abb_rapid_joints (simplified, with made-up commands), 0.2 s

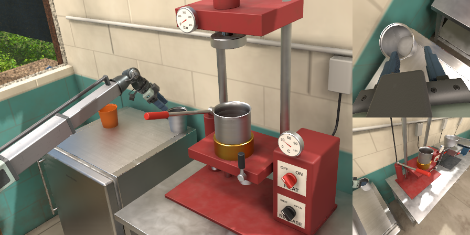R joints -48 101 255 255 -22 -70 52, 844 768 165, 60 13 -79, 1 -99 -16, 50. Camera 939 -976 929, -2 90 -43, 99 -2 -11
MoveAbsJ [-48.1,100.7,255.5,255.4,-22.3,-70.0,52.3], v10, fine, tool0;
g_MoveTo 49.9;

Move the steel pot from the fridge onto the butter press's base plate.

MoveAbsJ [-48.2,99.8,262.2,262.3,-23.4,-68.5,52.9], v150, fine, tool0;
